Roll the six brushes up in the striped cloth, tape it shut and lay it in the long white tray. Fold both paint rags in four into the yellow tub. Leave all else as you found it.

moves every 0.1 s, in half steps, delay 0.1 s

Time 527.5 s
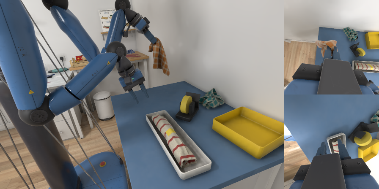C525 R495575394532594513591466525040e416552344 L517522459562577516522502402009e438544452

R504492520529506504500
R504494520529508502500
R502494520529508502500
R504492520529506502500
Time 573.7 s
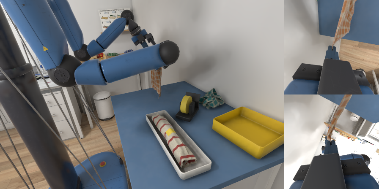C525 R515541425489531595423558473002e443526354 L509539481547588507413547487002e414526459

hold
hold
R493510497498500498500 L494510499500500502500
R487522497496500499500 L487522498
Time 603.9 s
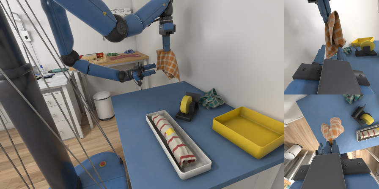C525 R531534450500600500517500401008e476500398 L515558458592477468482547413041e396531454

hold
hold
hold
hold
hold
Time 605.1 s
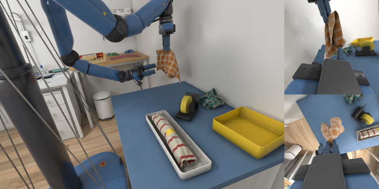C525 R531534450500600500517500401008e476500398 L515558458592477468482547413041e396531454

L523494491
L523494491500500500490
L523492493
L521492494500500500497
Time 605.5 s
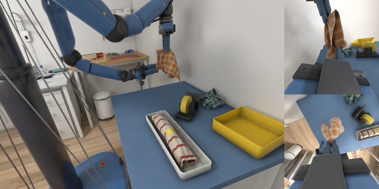C525 R531534450500600500517500401008e476500398 L520557457592476468482547413031e399531455

L521494494
L519494492
L511496496
hold
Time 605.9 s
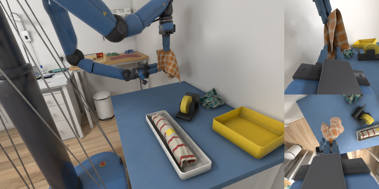C525 R531534450500600500517500401008e476500398 L525556455592476468482547413028e403531456

L500500500
hold
L500498500500500500472
hold
hold
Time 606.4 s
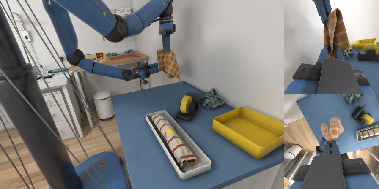C525 R531534450500600500517500401008e476500398 L525555455592476468482547413028e403531456

hold
hold
hold
hold
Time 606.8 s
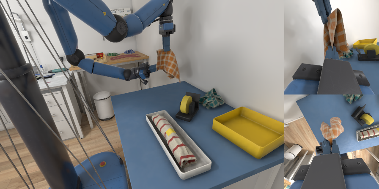C525 R531534450500600500517500401008e476500398 L525555455592476468482547413002e403531456

hold
hold
hold
hold
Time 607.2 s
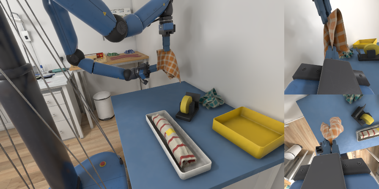C525 R531534450500600500517500401008e476500398 L525555455592476468482547413002e403531456

hold
hold
hold
hold
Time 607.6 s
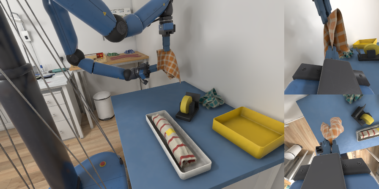C525 R531534450500600500517500401008e476500398 L525555455592476468482547413002e403531456

hold
L491496508511496504500
L483490518522492508500
L482486522526492509500
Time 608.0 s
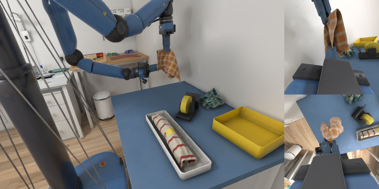C525 R531534450500600500517500401008e476500398 L524555456593480469483551416002e401531456

L484484520526492509500
L483484518526492507500
L485482517526492507500
L489482517526492507500
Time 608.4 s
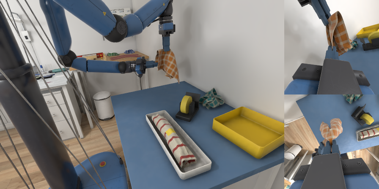C525 R531534450500600500517500401008e476500398 L520552461596493472484566427002e393531453

L491482514526492507500
L490480510526490507500
L491480506526492509500
L493478504526494509500
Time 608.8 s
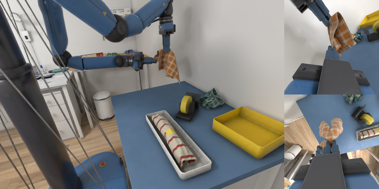C525 R531534450500600500517500401008e476500398 L518547464598504478484579440002e387530451

L494478501526494509500
L496478501526494509500
L496476501526496509500
L496474501527496511500
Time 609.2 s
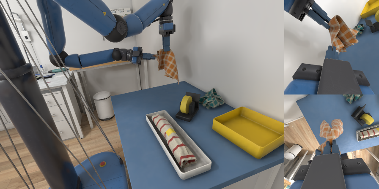C525 R531534450500600500517500401008e476500398 L517542464598514484480588456002e383529450

L496474503527496511500
L496472503526496509500
L496472503526496509500
L496470503527496511500
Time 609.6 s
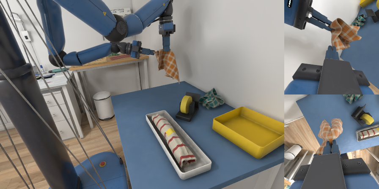C525 R531534450500600500517500401008e476500398 L516536465597524491474593474002e382529451

L498470502524496509500
L500482502515496505500
hold
hold
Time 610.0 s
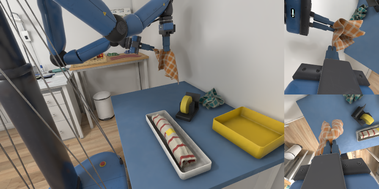C525 R531534450500600500517500401008e476500398 L516531465595531498469594486002e383529452

hold
R500500500500502500528
hold
hold
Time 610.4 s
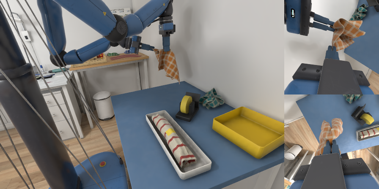C525 R531534450500600500516500401008e476500398 L516532465595531498470594486002e383529452

hold
hold
hold
hold
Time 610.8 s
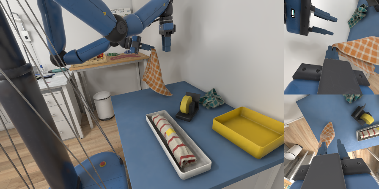C525 R531534450500600500516500401036e476500398 L516532465595531498469594486002e383529452

hold
hold
R505500476502494491500 L502486500502496502500
R511498453503488483505 L504474501505492503500
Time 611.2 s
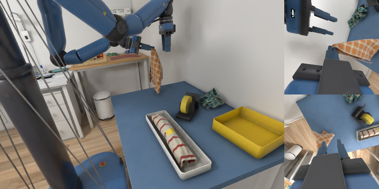C525 R531534449501600500517500401036e476500398 L516531465595531498469594486002e383529452

R509498445504486481500 L505470497507492503500
R508498447504486481507 L507472496507490503500
R505500452504486481500 L509474496505490503500
R502500459504486481500 L509476496505492503500
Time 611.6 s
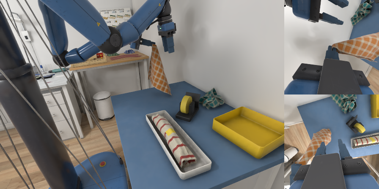C525 R534533438516599505527500404043e471509389 L517525465594533507468594488002e386530454

R501502463506488478500 L509476496505492503500
R499506465509490476500 L511478496505490503500
R497512466511490475500 L513478493503490504500
R493520465511490475500 L514476491503490504500
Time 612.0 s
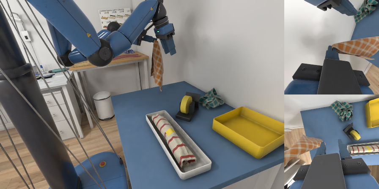C525 R534534429532594513536501407043e462518380 L520520464593535514467594489002e391531455

R489526466513490473500 L514478489503490504500
R487528468513490473500 L516480489502490502500
R486530472511490473500 L516482491504490501500
R483532477511490473500 L516484491505492503500
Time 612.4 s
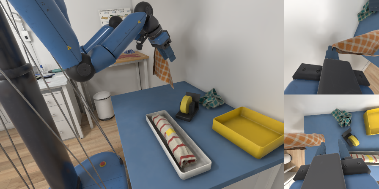C525 R531540422548584525544501410043e448527367 L523515462591536522466593488002e399531455

R482532483513490473500 L516486491503492504500
R481530488513490473500 L514486491503490504500
R480528492515492474500 L513488491502490502500
R481526496516492476500 L513490491500490502500
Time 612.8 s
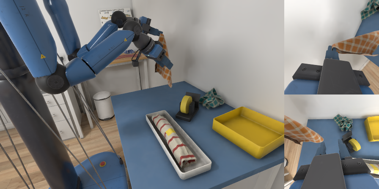C525 R527547418562570536551500414043e431531354 L527512460588538530464593488002e407531454

R480524500518490476500 L513490493498492502500
R480524500517490474500 L513490495498492502500
R480524500517492474500 L513492493500490502500
R480524500518492476500 L513490491500490502500
